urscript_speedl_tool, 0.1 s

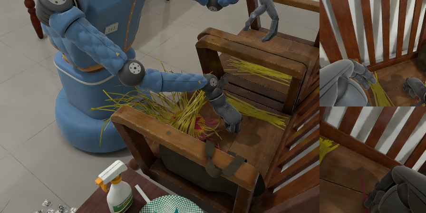R 288 845 714, 15 99 -3, 63 -12 -76, 0, tips 23 44 81, 23 46 123, 6 44 75, -13 40 66. L 362 538 929, -48 83 -28, -79 -26 56, 60, tips 17 -9 124, 27 -85 125, 6 -85 125, -16 -85 121. Camera 859, 0 71 71, 100 0 0

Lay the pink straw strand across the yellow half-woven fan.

speedl(in_tool([-0.031, -0.045, -0.008, 0.11, -0.09, 0.00]), a=5) # right
rq_move(255) # right
set_thumb([0.000, 0.000, 0.000]) # right
set_index([0.000, -0.016, -0.005]) # right
set_middle([0.000, 0.000, 0.000]) # right
set_ring([0.000, 0.000, 0.000]) # right
speedl(in_tool([0.000, 0.000, 0.000, 0.00, 0.00, 0.00]), a=5) # left
rq_move(96) # left
set_thumb([0.000, 0.000, 0.000]) # left
set_index([0.000, 0.000, 0.000]) # left
set_middle([0.000, 0.000, 0.000]) # left
set_ring([0.000, 0.000, 0.000]) # left
